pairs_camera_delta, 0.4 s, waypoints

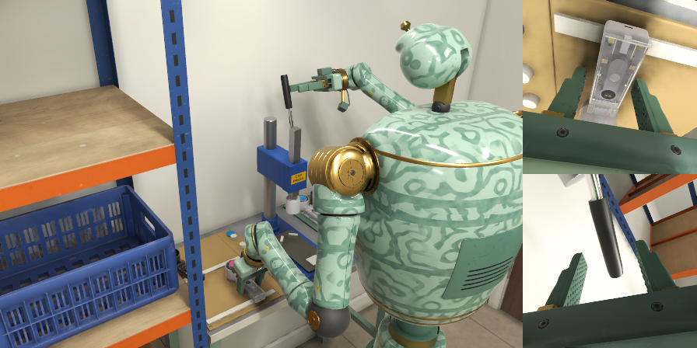R 109 -258 1443, -94 22 -27, 32 18 -93, 55. L -35 319 1373, -15 74 66, -82 28 -50, 52. Base. Camera 930, 0 -88 -47

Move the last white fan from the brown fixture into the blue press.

R: position x=+0 y=+0 z=+0 | L: position x=-1 y=+2 z=+2 rotation rx=+0.2 ry=-0.1 rz=+0.0 grip=-22 | base forward=+0 left=+0 turn_left=+0.0
